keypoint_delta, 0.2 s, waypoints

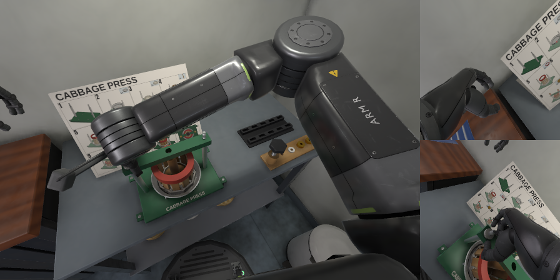R -206 396 232, 2 100 1, -71 1 70, 22, tips 16 21 107, 17 73 107, 6 43 72, -10 41 63, -21 39 57. L -516 317 323, 1 100 0, 23 0 -97, 45, tips 16 -17 125, 24 -77 126, 7 -77 126, -10 -40 66, -22 -39 59. Base. Head -9 49. Camera 574, 1 78 62, 100 -1 0

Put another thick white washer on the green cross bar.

R503483502502500497495500504t500500500i500501500m500500502r500500502l500500502 L500500500500500500499500500t500500500i500500500m500500500r500500500l500500500 B500500499 E495498
